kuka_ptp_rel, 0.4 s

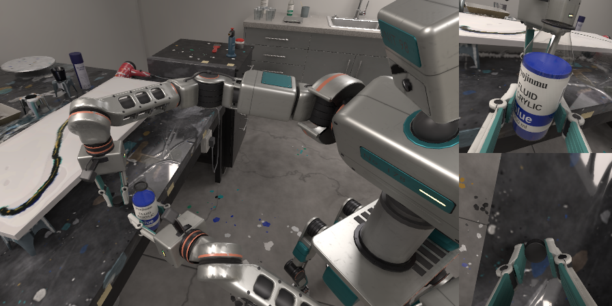R joints 128 40 -92 57 -125 115 -94, 786 -430 48, 0 0 -100, 96 -28 0, 30. L joints 84 -12 -47 69 -133 47 -39, 735 -300 91, 31 -92 -25, -95 -32 0, 50. Torso joints 91. Camera 780 164 609, -42 -68 -61, -86 51 3

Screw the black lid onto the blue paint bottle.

R: PTP_REL {A1 10.70, A2 -2.78, A3 -4.55, A4 1.49, A5 1.15, A6 9.26, A7 -12.46}
R: GRIP(20.4)
L: PTP_REL {A1 0.01, A2 -0.02, A3 0.00, A4 -0.06, A5 0.04, A6 -0.01, A7 -0.04}
L: GRIP(44.3)
